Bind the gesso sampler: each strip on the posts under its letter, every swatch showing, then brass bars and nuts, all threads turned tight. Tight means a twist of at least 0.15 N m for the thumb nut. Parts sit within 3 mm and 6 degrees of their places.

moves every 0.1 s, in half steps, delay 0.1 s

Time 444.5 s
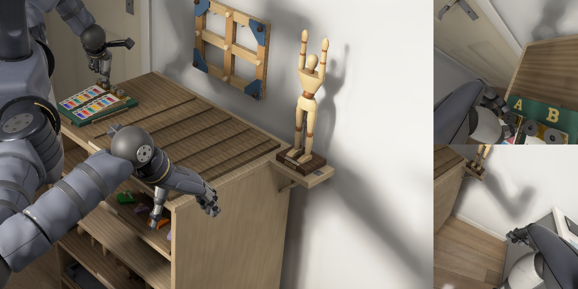C532 R489714530500600500584500554096t515488623i521606624m504606625r487607622l472604602e414693465 L423758756500600500499500400009t515471625i515438626m506457574r490460566l479461560e373647727

L500500500500510500500t502479493i503516494m500500497r500500497
L501500502499546498500t502478493i503518493m500500497l501500497
L503498503499586498500t502478493i503518493m500500497r500500497
L502498501500606500500m500500497r500500497l501500497
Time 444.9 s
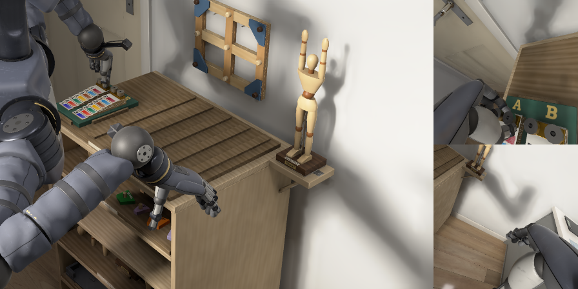C532 R489714529500600500584500554096t515488623i521606624m504606625r487607622l472604602e414693465 L423758756500600500466500406007t515470625i516439625m506456571r490460563l479461557e370644725

L502498501500612500500m500500497r500500497
L502498501500612500500m500500497r500500497l500500498
L500500500500610500500m500500497r500500497l500500498
L500500500499610498500
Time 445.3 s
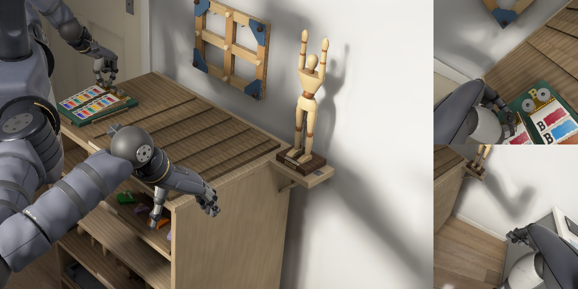C532 R489714530500600500584500554096t515488623i521606624m504606625r487607622l472604602e414693465 L424758756500600500412499452007t515470625i516439625m506456568r491460559l479461554e357649723

L502500499499604498500m500500497r499499498l500499498e470564517
L502500499500566500500
hold
Lm500499498r500499499l500499499
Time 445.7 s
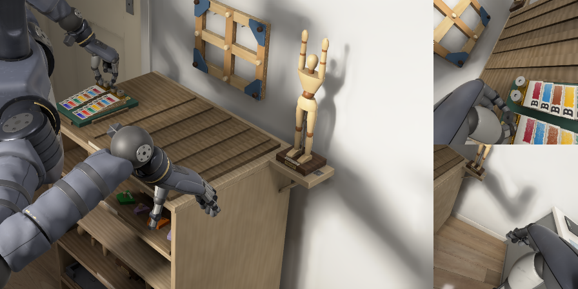C532 R489714530500600500584500554096t515488623i521606624m504606625r487607622l472604602e413693465 L424759756500600500401500511007t516469625i515438625m506456564r490459557l479460552e354658725

L500498500499500498500
hold
Lr500498499l500499499
Lt500484495i502514495r500499499l500499500
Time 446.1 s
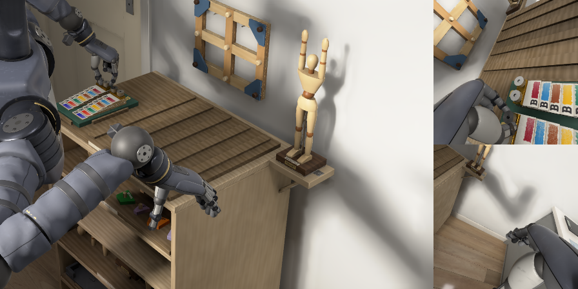C532 R489714530500600500584500554096t515488623i521606624m504606625r487607622l472604602e413693465 L424759756500600500401500511007t516469625i515438625m506455563r490458556l478459551e354658725

Lt500495499i501505499r500501500l500500501
L502500499500490500500t500501500i500499500l500501501
L502500499500452500500t500502500i500498500
L500500500500412500500t500503500i500497500
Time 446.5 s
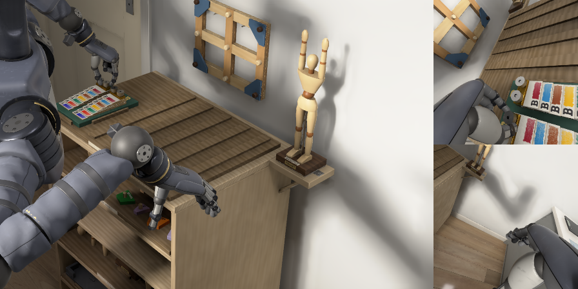C532 R489714530500600500584500554096t515488623i521606624m504606625r487607622l472604602e414693465 L424759756500600500400500495011t516472625i515437625m506455563r490459556l478459552e354656724

L500498500500394500500t501503500i500496500
L500498500500390500500i500498500
L500500500500388500500
L498502501501390502500t499500500m500501505r500501502l501501503e577474513
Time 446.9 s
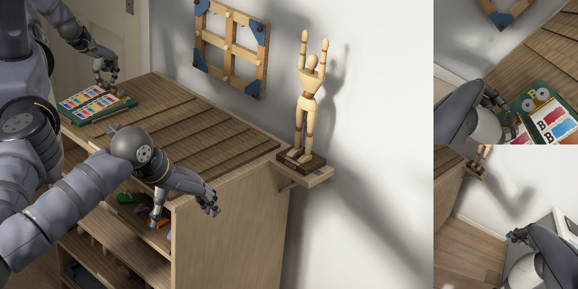C532 R489714529500600500584500554096t515488623i521606624m504606625r487607622l472604602e414693465 L424758756501600499436500424015t516474625i515433625m506455563r490459556l478459552e365644723

L497502503501390502500i500499500m500501506r500501506l501501504
L496502501501398502500m500500505l501501502
L497500497501436502500m500500502l500500502e525516515
Lm500500502r500500502l500500502
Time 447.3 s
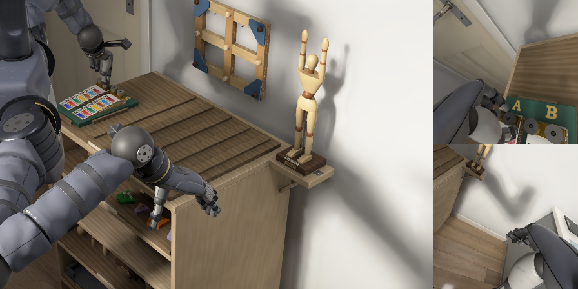C532 R489714530500600500584500554096t515488623i521606624m504606625r487607622l472604602e413693465 L423758756500600500499500400015t515474625i515432625m506456569r490460562l478461555e375646727

Lm500500502r500500502
L501500502500500500500m500500502r500500502l500500502
Lm500500502r500500502
Lm500500502r500500502l501500502
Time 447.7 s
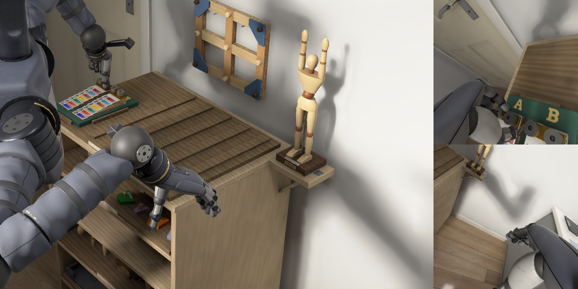C532 R489714530500600500584500554096t515488623i521606624m504606625r487607622l472604602e414693465 L423758756500600500500500400015t515474625i515432625m506456571r490460565l478461558e376646727

Lt500494499i500504500m500500503
Lt499493499i500510500m500500503
L500500500500502500500t500494500i500505500
Lt500501500i500505500
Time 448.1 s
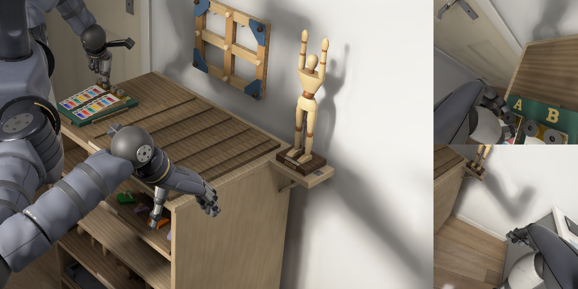C532 R489714530500600500584500554096t515488623i521606624m504606625r487607622l472604602e414693465 L423758756500600500500500400009t515471625i515437626m506456574r490460566l479461559e376646727

Lt501493498i501507498m500500499
L498500501500502500500t501485495i502514495m500500497r500500497l500500498
L500500500500510500500t502478492i504519492
L502498501500546500500m500500497r500500497l501500497
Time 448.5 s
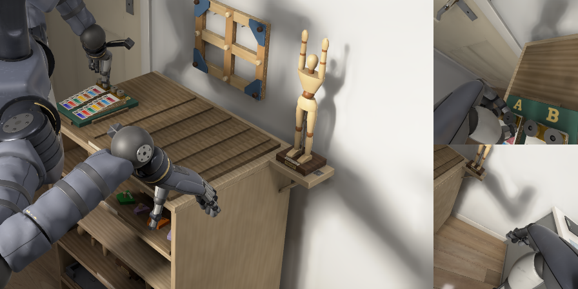C532 R489714530500600500584500554096t515488623i521606624m504606625r487607622l472604602e414693465 L423759756500600500492500400007t515470624i517439625m507456572r490460563l479461557e375646727

L502498501499586498500i503519493m500500497r500500497
L502498501501606498500t502479493m500500497r500500497l501500498
L502498501502610499500m500500497r500500497l500500498
L502498499500612500500
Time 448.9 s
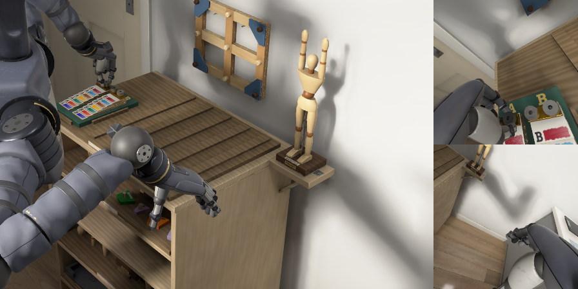C532 R489714530500600500584500554096t515488623i521606624m504606625r487607622l472604602e414693465 L424759756500600500431500428007t515470624i516440625m507456568r491460560l479460555e364645723

L500498500500610500500m500500497r500499497l500500498
L500500500500610500500
L500498500500602500500t502479493m500500497l500499498
L500498500500564500500m500500497r499499499
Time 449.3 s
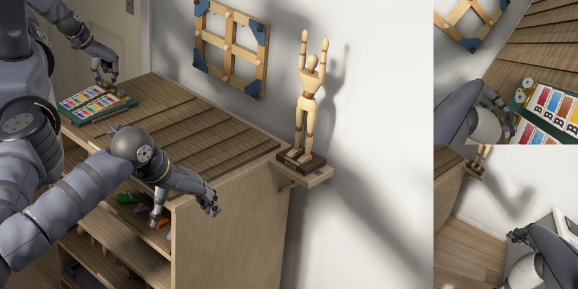C532 R489714530500600500584500554096t515488623i521606624m504606625r487607622l472604602e414693465 L424759756500600500400500500007t516469624i516439625m507456565r491460558l479460552e353657725

hold
L500498500500504500500
Lm500499499r500499499l500499499
hold
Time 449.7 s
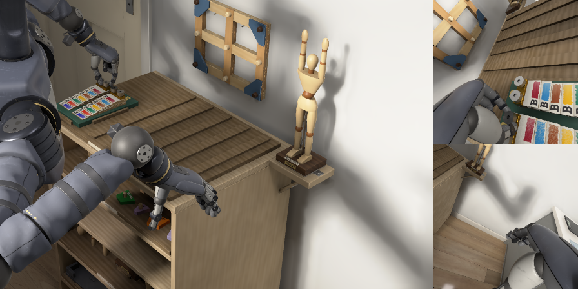C532 R489714530500600500584500554096t515488623i521606624m504606625r487607622l472604602e414693465 L424759756500600500401500511007t517469624i516439626m507455562r490458557l478459551e354658725

Lt500485496i502515495
Lt500495499i501505499
L500500500500490500500t500501500i500499500m500501501r500501501l500501501
L500500500500452500500t500502500i500498500
L500500500500412500500t500503500i500497500
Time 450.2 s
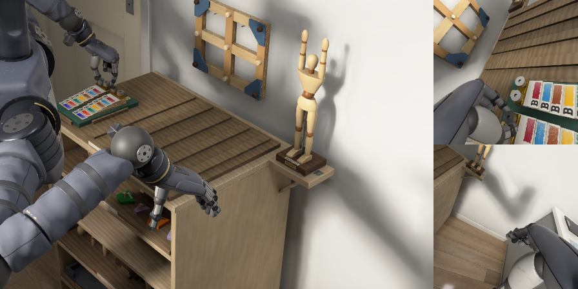C532 R489714530500600500584500554096t515488623i521606624m504606625r487607622l472604602e414693465 L424759756500600500400500495010t516472624i516437626m507456563r490459557l478459552e354656724

L500498500500394500500t500503500i500497500
L502498499500390500500
L500500500500388500500i500497500m500500501r500500501l501500501e583452505
L498502501500390500500t499500500m500501505r500501503l501501504
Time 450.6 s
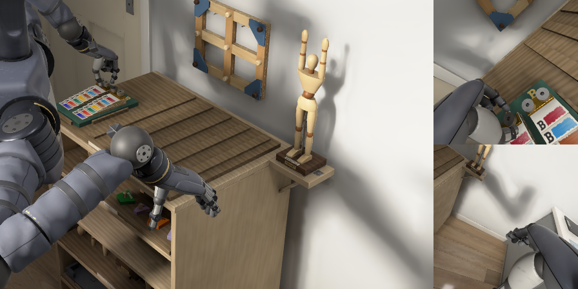C532 R489714530500600500584500554096t515488623i521606624m504606625r487607622l472604602e414693465 L424758756501600499444500417015t516474624i516433626m507456564r490459558l478460553e366644723

L499500502502390499500i499499500m500500506r500501505
L496500501501398502500m500500506e556510521
L495502497499436502500m499500506l500500502
Lr500500502
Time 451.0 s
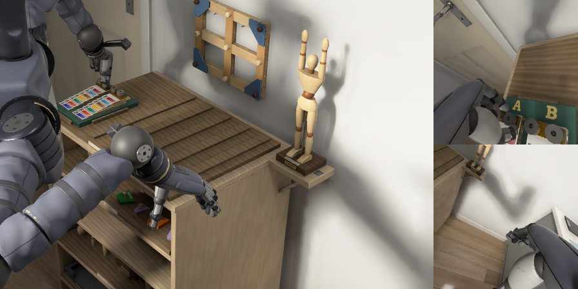C532 R489714530500600500584500554096t515488623i521606624m504606625r487607622l472604602e413692465 L423759756500600500499500400015t516474624i515432626m507457571r490460562l479460556e378644727

L500500500500496500500r500500502l500500502
Lr500500502
Lm500499501r500500502l500500502
Lt499495500i500507500
L501500502500502500500
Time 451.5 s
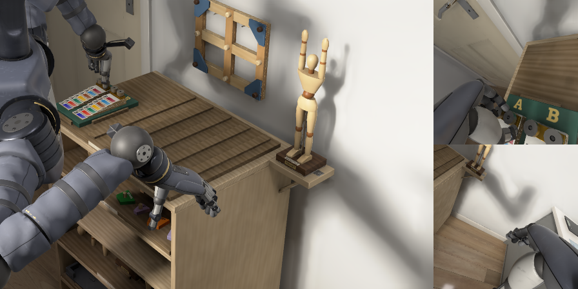C532 R489714530500600500584500554096t515488623i521606624m504606625r487607622l472604602e413692465 L423759756500600500500500400015t515474624i515432626m506457574r490460565l478461559e378644727

Lt500495500i501508499
Lt501497499i501505498
L500500500500502500500t501489497i502512496m500500498r500499499l501500499
Lt502482494i503518494m500500497r500500497l501500497
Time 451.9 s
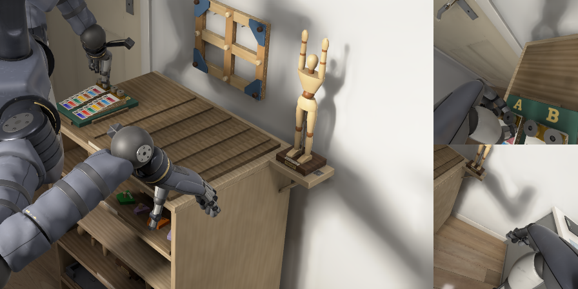C532 R489714530500600500584500554096t515488623i521606624m504606625r487607622l472604602e413692465 L423759756500600500500500400009t515471625i516438626m506456574r490460565l478460559e378644727

L500498500500510500500t502479493i503520493m500500497
L502498501502546499500m500500497r500500497l501500497
L502498501502586499500m500500497r500500497
L502498501499606498500m500500497r500500497l500500498
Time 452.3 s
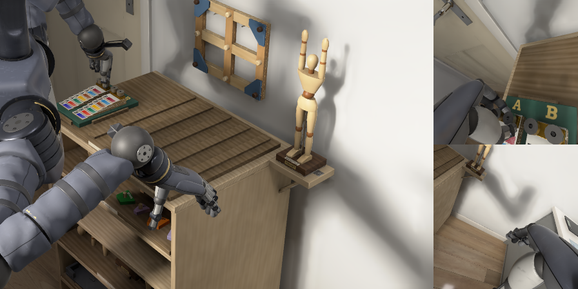C532 R489714530500600500584500554096t515488623i521606624m504606625r487607622l472604602e413692465 L423759756500600500475500403008t515470624i516440625m506456570r490460562l479460556e373643725

L502498501499610498500m500500497r500500497l500500498
L502498499500610500500
L502498499500610500500m500500497r500499498l500499498
L499500498500610500500
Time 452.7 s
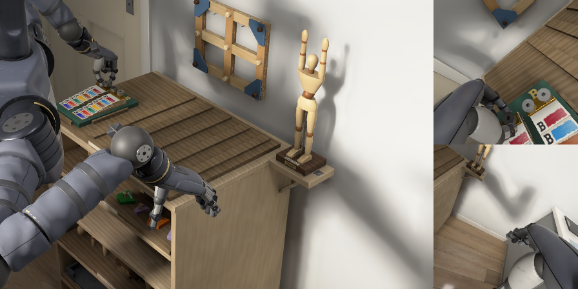C532 R489714530500600500584500554096t515488623i521606624m504606625r487607622l472604602e413692465 L424759756500600500412500452008t516470624i515440625m506456567r491460559l479460553e357650723

L499500498500604500500m500500497r499499498l500499498
L500498500500564500500
L500498500500522500500
Lt499480493m500499499r500498499l500499499
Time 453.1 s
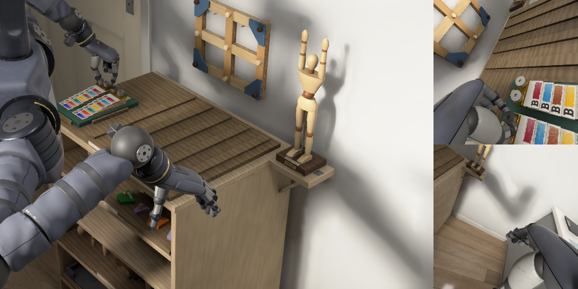C532 R489714530500600500584500554096t515488623i521606624m504606625r487607622l472604602e413692465 L424759756500600500401500511007t517470624i515439626m506456564r490459557l478459551e353659725

hold
Lt499485496i503515495m500500499r500499500
Lt500495499i501505499m500501500r500501500l500501500
L500498500500492500500t501501500i500499500m500501501l500501501
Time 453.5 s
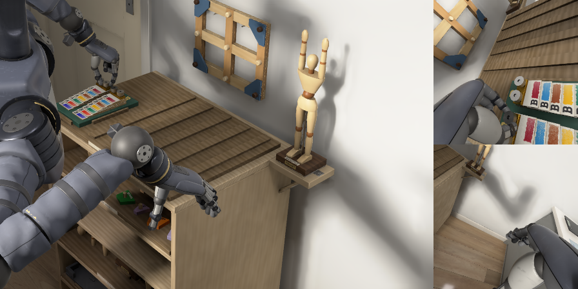C532 R489714530500600500584500554096t515488623i521606624m504606625r487607622l472604602e413692465 L424759756500600500401500510008t517470624i516439626m506455563r490458556l478458551e353659725

L500500500500452500500t500502500i499498500r500501500
L500500500500412500500t500503500i499497500
L499498498500394500500t500504500i499497500
L501498498500390500500i500496499m500502503r500501502l500500501
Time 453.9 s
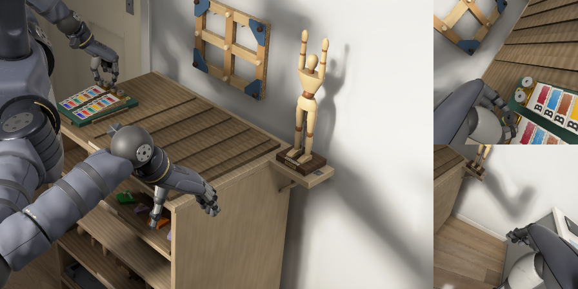C532 R488714530500600500584500554096t515488623i521606624m504606625r487607622l472604602e413692465 L424758756500600500410500457014t517474625i515435626m506456564r490459556l478459551e358649723

L500500500500388500500t499501500m500501507r500500505l501502506e593446504
L499502502500390500500r500501505
L499502502502390499500t499499500m500500504l501500502e583488513
L496500501501398502500t499499500m500500502r500499504l500500502
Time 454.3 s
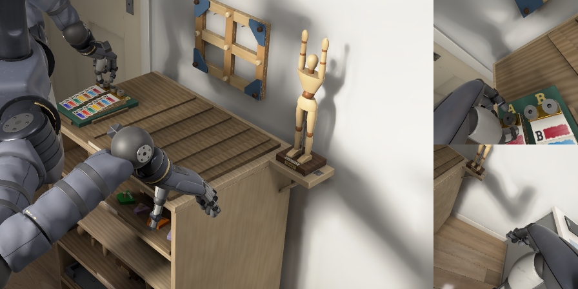C532 R489714530500600500584500554096t515488623i521606624m504606625r487607622l472604602e414693465 L424759756501600500472500404016t516475625i515432625m506457571r490460562l479461557e377641725

L495500497501436502500i500501500m500500502r500499504
Lm500500502l501501502
L498500501500496500500m500500502r500500502l501500502
Lm500499502
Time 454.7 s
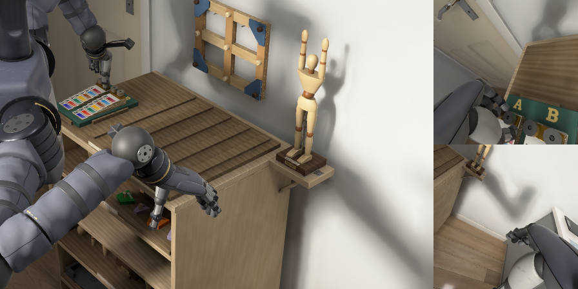C532 R489714530500600500584500554096t515488623i521606624m504606625r487607622l472604602e414693465 L423759756500600500500500400015t515474625i515432625m506457573r490459566l479461559e381643726

hold
Lt500495500i500503500
L500500500500502500500i501509500
L500500500t500495500i500504500
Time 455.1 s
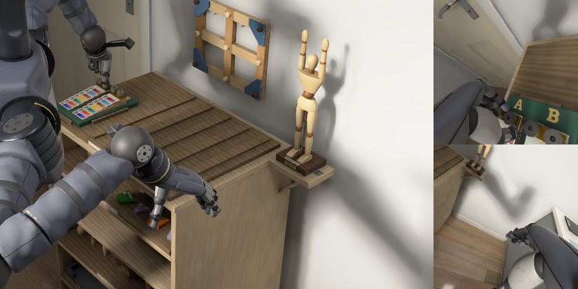C532 R489714530500600500584500554096t515488623i521606624m504606625r487607622l472604602e414693465 L423759756500600500500500400012t515472625i515434625m507457574r490459566l479461560e381643726

L500500500500502500500t500500499i500505500
Lt500494499i500505499
Lt501487496i502512496m500500497r500500497l500500498
L500500500500510500500t501480494i503518493
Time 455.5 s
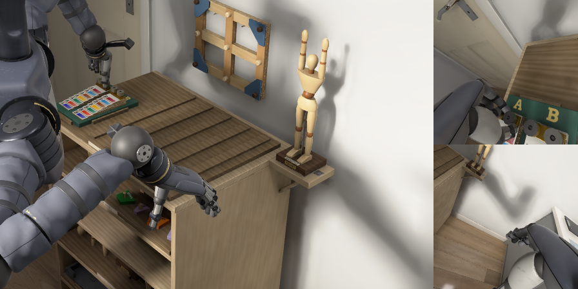C532 R489714530500600500584500554096t515488623i521606624m504606625r487607622l472604602e414693465 L423759756500600500499500400009t515471625i515438626m507456574r490459566l479461559e381643726

L501500502500548500500t502479493i503518493m500500497r500500497l501500497
L503498503500588500500t502479493i503519493m500500497r500500497
L502498501500606500500i503518493m500500497l501500497
L502498501499610498500m500500497r500500497
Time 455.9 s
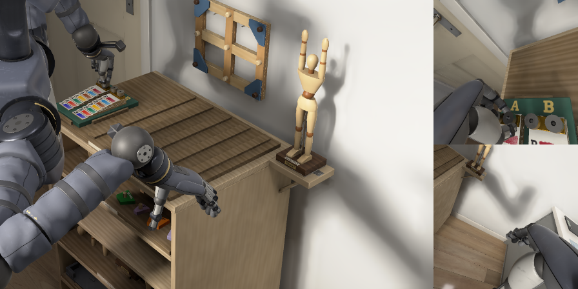C532 R489714529500600500584500554096t515488623i521606624m504606625r487607622l472604602e414693465 L423759756500600500456500410007t515470624i515439625m507456570r490459562l480461556e371642724

L502498501499610498500m500500497l500500498
L502500499500610500500m500500497r499500497l500500498
L502500499502610499500
L500500500500602500500m500500497r500499498l500499498e456578515
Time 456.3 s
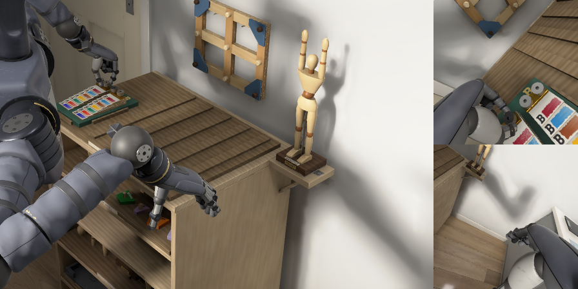C532 R489714530500600500584500554096t515488623i521606624m504606625r487607622l472604602e414693465 L424759756500600500402500482007t516470624i516439625m507456566r490460558l479461553e353655723

L500500500500564500500
hold
Lt499480493m500499498r499499499l500499499
hold
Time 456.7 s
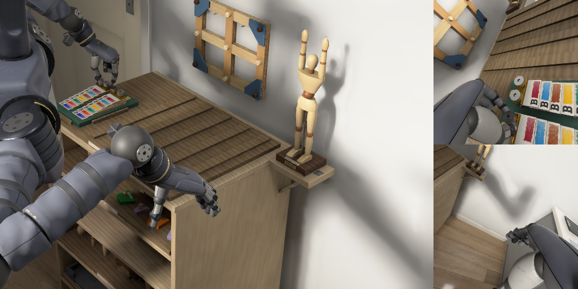C532 R489714530500600500584500554096t515488623i521606624m504606625r487607622l472604602e413692465 L424759756500600500401500511007t517469624i515439625m507456564r490459557l479460552e351661725

Lt499485495i502514495m500499500r500499499
Lt500495499i501505499m500501501r501500500
L500498500500492500500t501501500i500499500m500501501l500501501
L500500500500452500500t501502500i500498500r500501501
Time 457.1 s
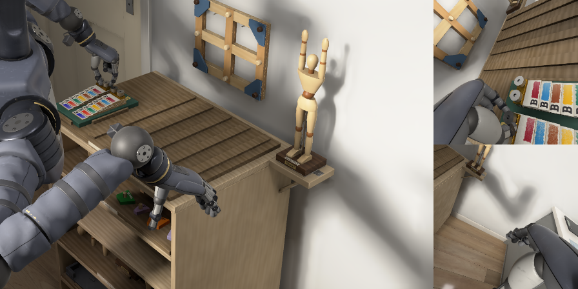C532 R489714530500600500584500554096t515488623i521606624m504606625r487607622l472604602e413692465 L424759756500600500400500510008t516470624i515438625m507456563r491458557l478459551e351660725

L500500500500412500500t500503500i500497500
L500498500500394500500t500503500
L502498499499390498500
L502500499500390500500t500501500i500499500m500500502r500500501l501500501
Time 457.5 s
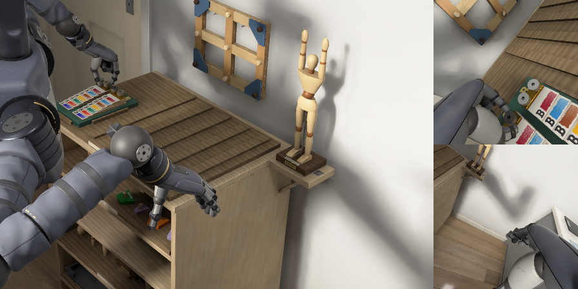C532 R488714530500600500584500554096t515488623i521606624m504606625r487607622l472604602e413692465 L424758756500600499415500448013t517474624i515435625m507456563r490459558l478460552e363645723

L498500501500390500500t499500500m500501506r500500503l501501502
L496502501501390502500i500499500r500500504l501502503e596482509
L496502501501396502500m500500502
L498502499501436502500m499500502r499500503l500500502
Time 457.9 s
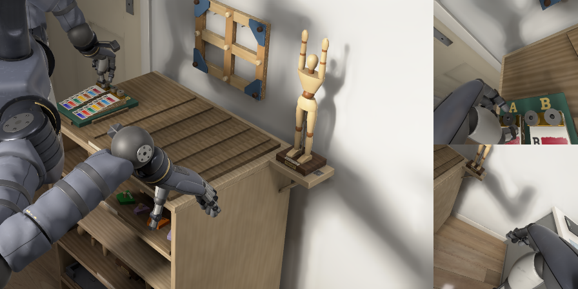C532 R489714530500600500584500554096t515488623i521606624m504606625r487607622l472604602e413693465 L424759756501600500481500402014t516474624i515433626m507457569r491459561l479462555e383640725

L498500499501478502500m499501503r499500503l500500502
Li499499500r500500502
L498500501500500500500t499500500m500500502r500500502l500500502
Lt499495500i500505500m500499503r500501502l500499503
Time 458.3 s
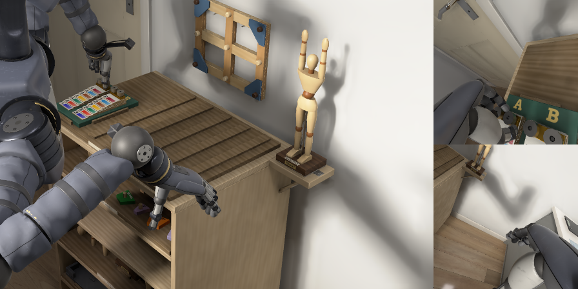C532 R489714530500600500584500554096t515488623i521606624m504606625r487607622l472604602e414693465 L423759756500600500500500400014t516474624i515432626m506458571r490459564l479462557e384641725

hold
L500500500500502500500t500495500i501506500m500499502r500500501
Lt500499500i500504500
L501500502500502500500t501492498i501508498m500500499r500500499l501500499
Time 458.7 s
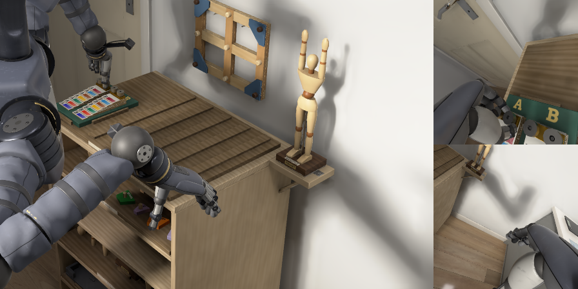C532 R489714530500600500584500554096t515488623i521606624m504606625r487607622l472604602e414693465 L423759756500600500500500400009t515471625i515437626m506457574r490460566l478461560e384641725

L501500502t501485495i502515494m500500497r500500497l501500497
L500500500500510500500t502479493i503519492
L501498502500548500500m500500497r500500497l501500497e477492492
L503498503499586498500t502479493i503518493m500500497r500500497
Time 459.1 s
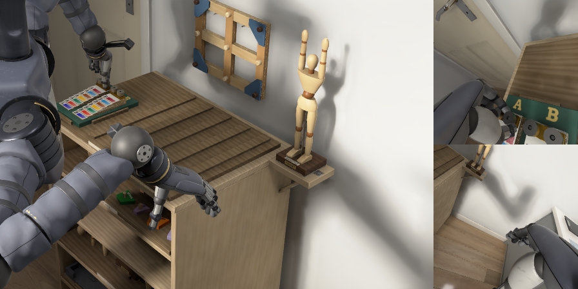C532 R489714530500600500584500554096t515488623i521606624m504606625r487607622l472604602e414693465 L423759756500600500491500400007t515470624i516439625m506457571r490460563l479461557e382640725

L502498501499606498500m500500497l500500498
L502498501501610498500m500500497r500500497l500500498
L500498500502608499500
L500498500501606502500m500500497r500499497l500499498
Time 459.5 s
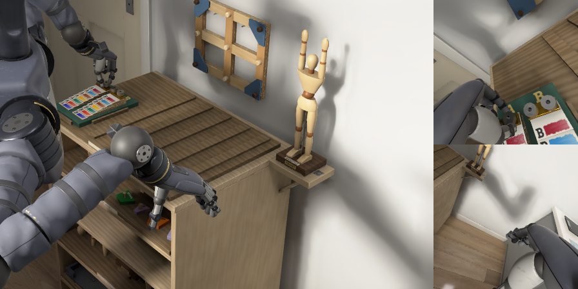C532 R489714530500600500584500554096t515488623i521606624m504606625r487607622l472604602e413692465 L424759756501600500424500435007t515470624i516439625m506456568r490460560l479461554e361646723

L502500499500608500500
L502498499499604498500m500500497l500499498
L500498500499568498500
L500498500500526500500i503519493m500499498r500499499l500499499
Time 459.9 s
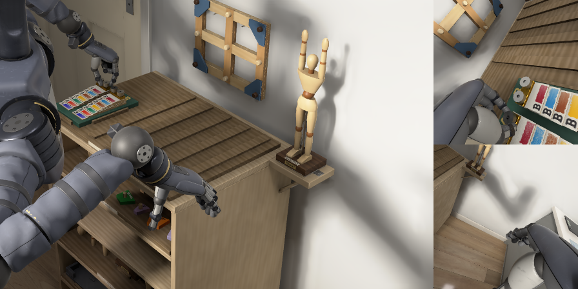C532 R488714530500600500584500554096t515488623i521606624m504606625r487607622l472604602e413692465 L424759756500600500400500506007t516469624i515439625m507456565r490459557l478459552e350661725

hold
hold
Lr499499499l500499499
hold
